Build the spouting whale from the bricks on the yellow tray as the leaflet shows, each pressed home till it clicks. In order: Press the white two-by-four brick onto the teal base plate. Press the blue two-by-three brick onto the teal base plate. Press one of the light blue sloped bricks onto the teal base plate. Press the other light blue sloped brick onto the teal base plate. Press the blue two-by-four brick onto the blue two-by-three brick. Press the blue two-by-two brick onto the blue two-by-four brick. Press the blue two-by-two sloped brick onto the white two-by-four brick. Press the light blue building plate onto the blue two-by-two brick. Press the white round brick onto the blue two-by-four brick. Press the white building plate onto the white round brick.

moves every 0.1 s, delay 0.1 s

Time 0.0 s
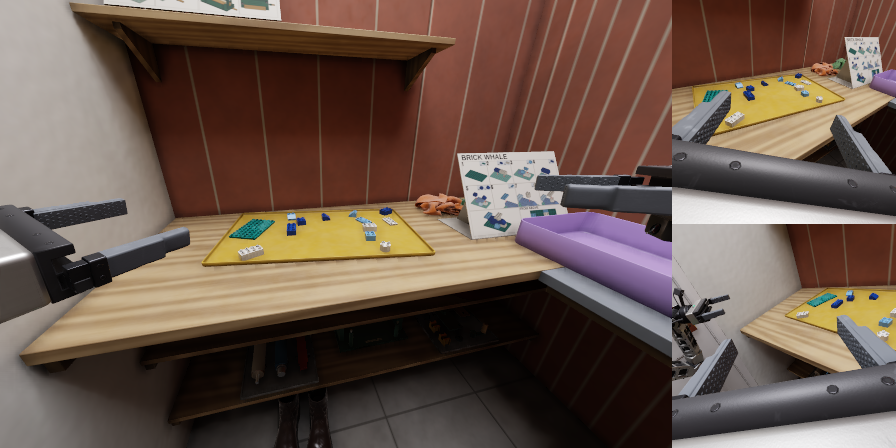C523 R560515316414507550551508586110e605582276 L444525316542507591589515458110e402587247 E481523

hold
E502510
E506535
E512566
E516589
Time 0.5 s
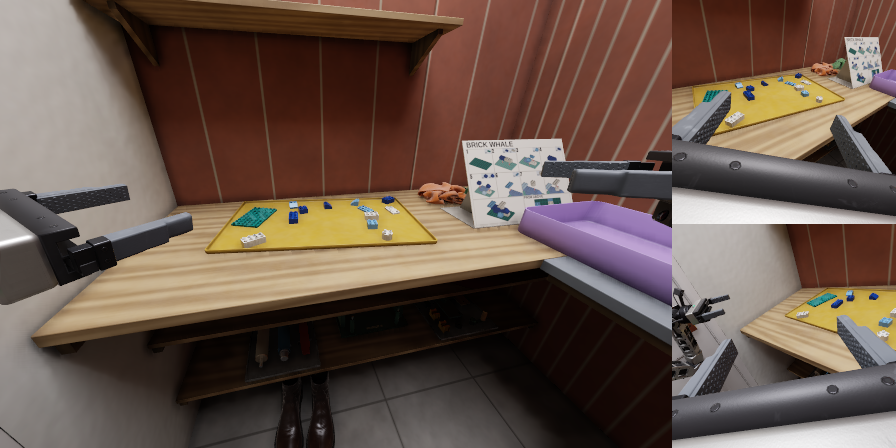C527 R562513315414507551552508585110e606580275 L446523317543507590589515456110e402586248 E482527

E517592
E513572
hold
hold
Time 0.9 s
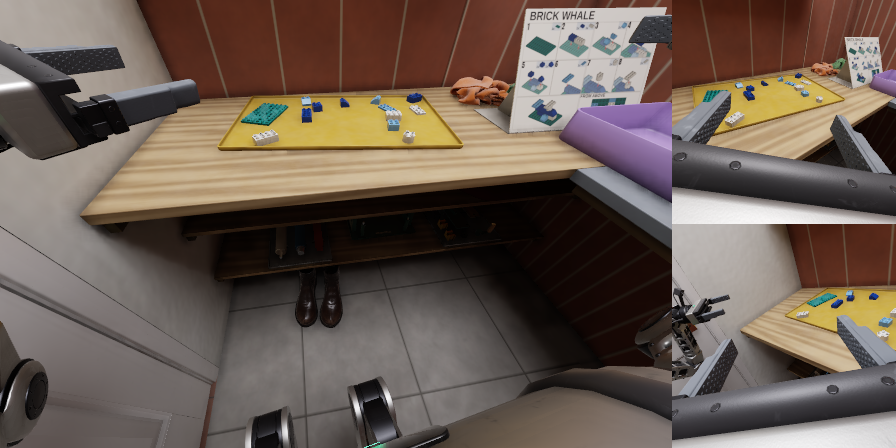C548 R567506314418507557557508582110e608573271 L451516323549507587586515451110e404578258 E486548

hold
hold
hold
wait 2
R491505499498500496500
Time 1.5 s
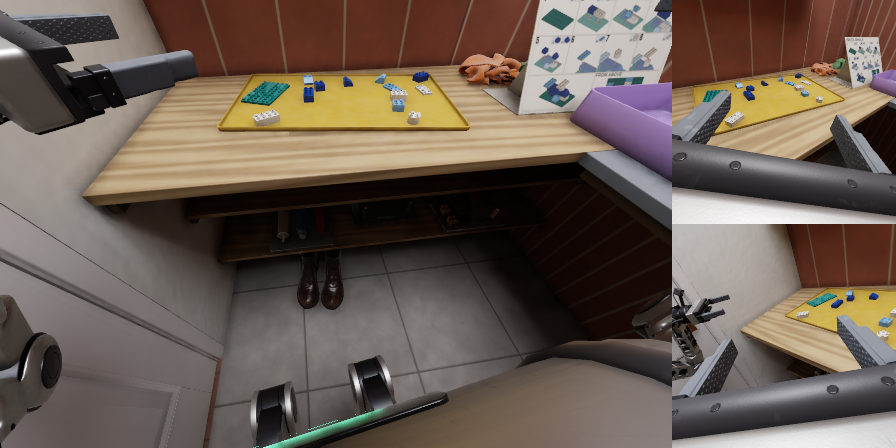C550 R568505315418507557557508581110e609572271 L452515324549507587586515450110e404578259 E486550

R480511499495500492500
R471515498492499488500
R466518497491499486500
R463520497491500485500
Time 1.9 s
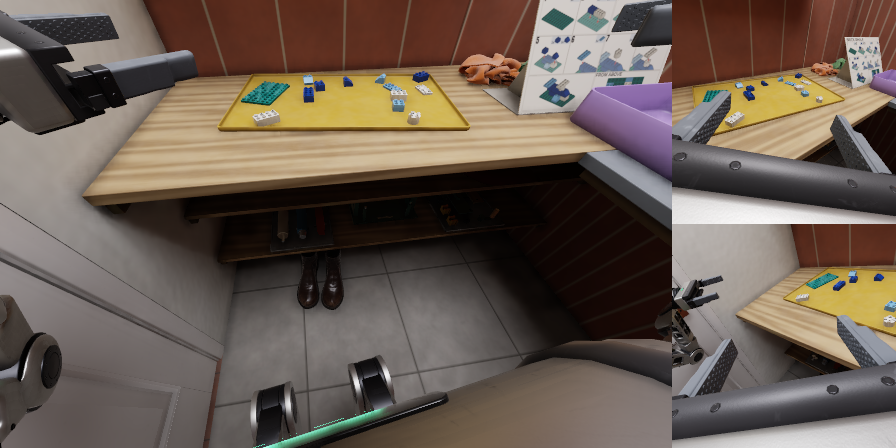C550 R556511314421527555558507581110e613566270 L452515324549507587586515450110e404578259 E486550

R463520497490500484500
R463519496490499484500
R463520496490499484500
R464520496490499484500
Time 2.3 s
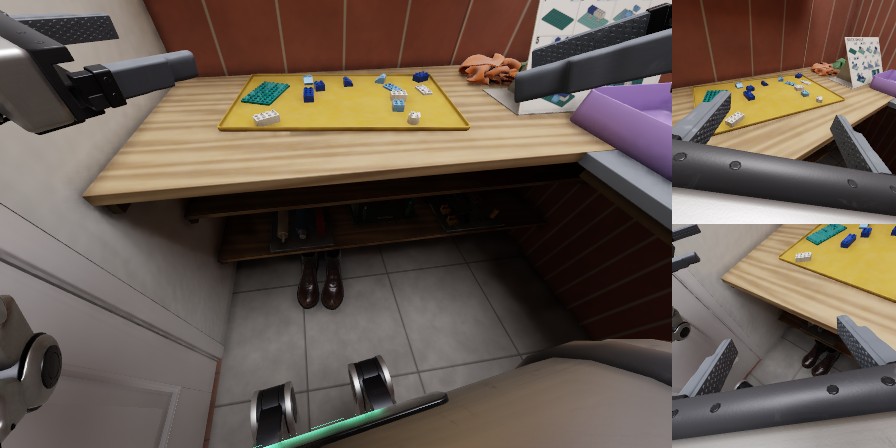C550 R541519312429550549559505581110e620553270 L452515324549507587586515450110e404578259 E486550

R464519496490499484500
R465518496490499485500
R465518496490500485500e481405503
R464518496490500485500e465410510
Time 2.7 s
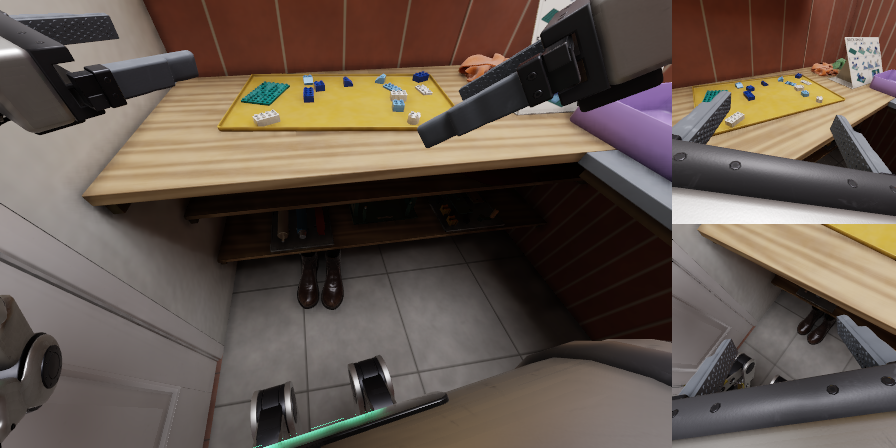C550 R526528311444573539560503580110e623517269 L452515324549507587586515451110e404578259 E486550

R463518495490499485500e452420516
R465517496491499485500e445437521
R466515496491499486500e444454525
R472512496492499489500e452470522
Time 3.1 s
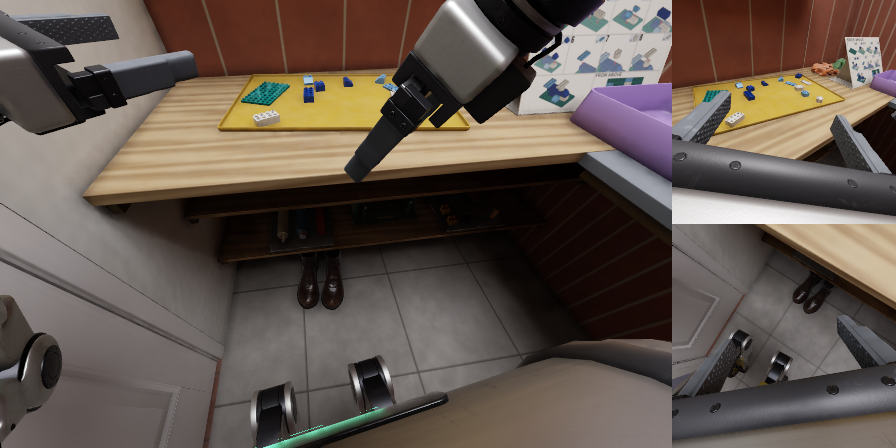C550 R511536309463589527560500580110e604482275 L452515324549507587586515451110e404578259 E486550

R480509497495499492500e465484518
R489505498498499496500e482495512
Re495500504
hold
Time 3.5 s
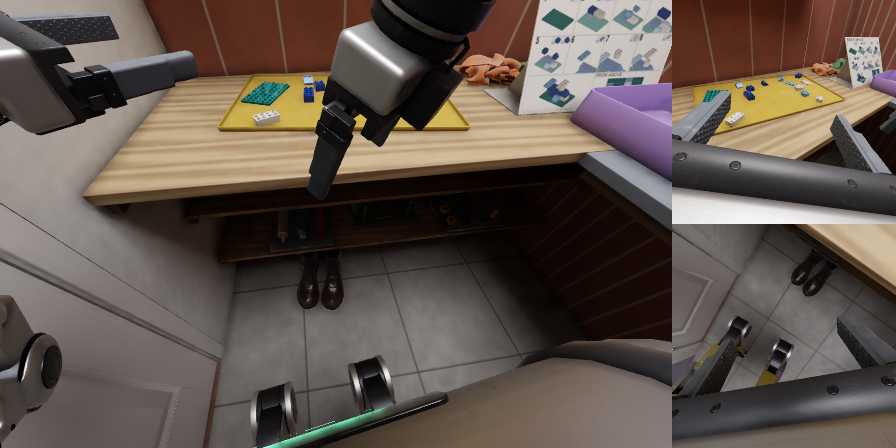C550 R503540307473594520559499581110e588473283 L452515324549507587586515450110e404578259 E486550

hold
B500500499
B503500491
B507500475
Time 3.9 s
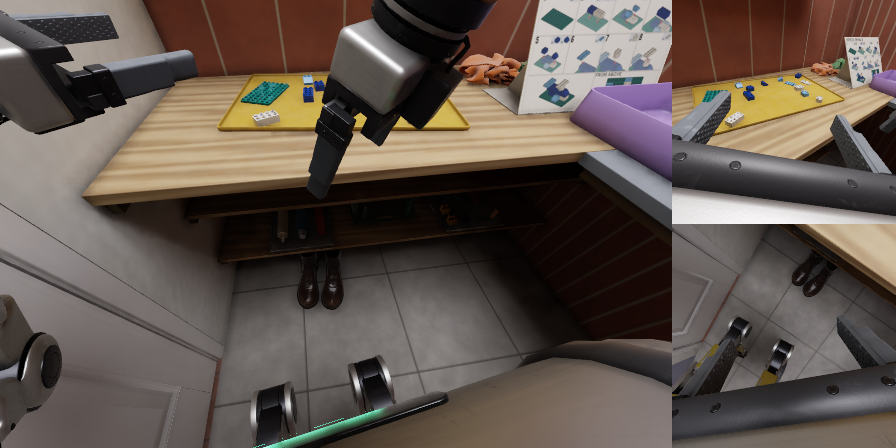C550 R503539308472594521559500581110e588473283 L452515324549507587586515450110e404578259 E486550

R501500501 B512500459
L501500501 B516499446
L501500501 B518499438
B519499435
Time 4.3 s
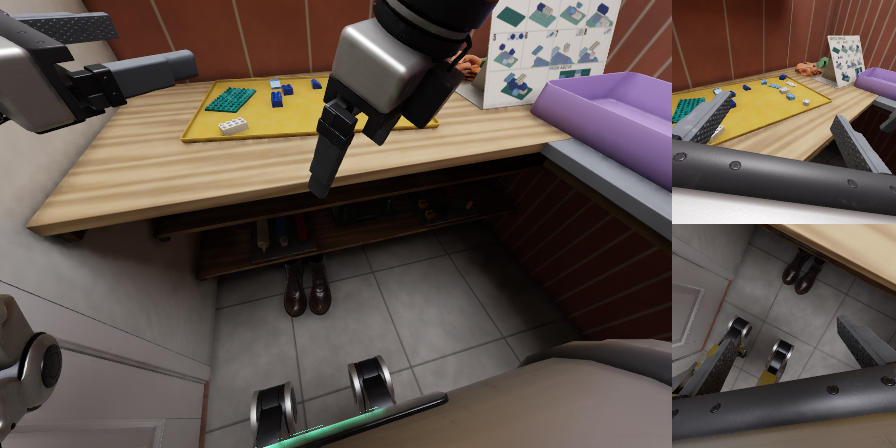C550 R504539308472594521559500581110e587473284 L452515324549507587586515450110e403578256 E486550

B518499438
B515499446
B511499459
B507500475
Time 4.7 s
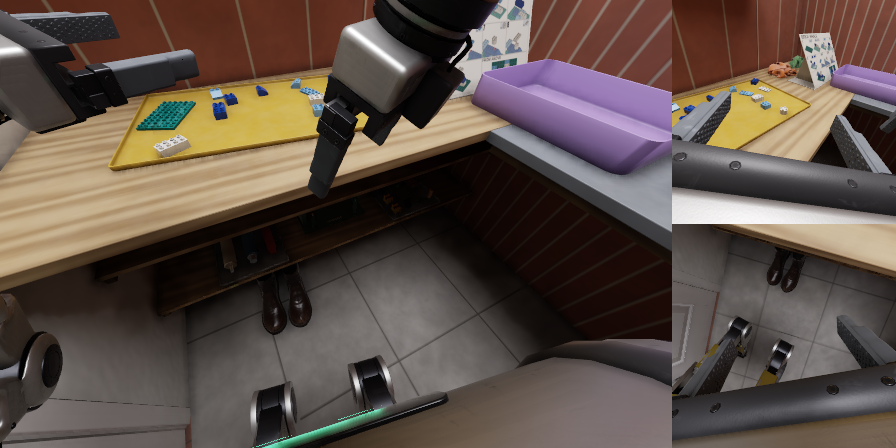C550 R504539308472594520559500581110e588473284 L452515324549507587586515450110e403577257 E486550

hold
R499500500 L499500499
hold
hold
